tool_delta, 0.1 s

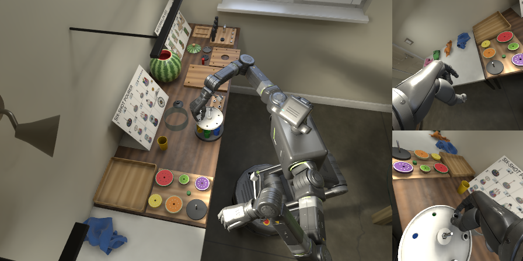R -17 1175 860, 5 98 -17, -88 -4 -48, 4, tips 17 32 124, 16 58 125, 7 45 63, -10 43 55, -22 42 50. L 100 995 261, 0 100 0, 99 0 12, 33, tips 15 -13 125, 15 -80 126, 6 -43 74, -10 -41 66, -22 -39 59. Base. Camera 1314, -2 83 55, 100 3 0

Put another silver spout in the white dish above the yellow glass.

R500500500500500500496t500503499i500497499m500500500r500499500l500500500 L500500500500500500501t500500500i500501500m500500500r500500499l500500500 B500500500
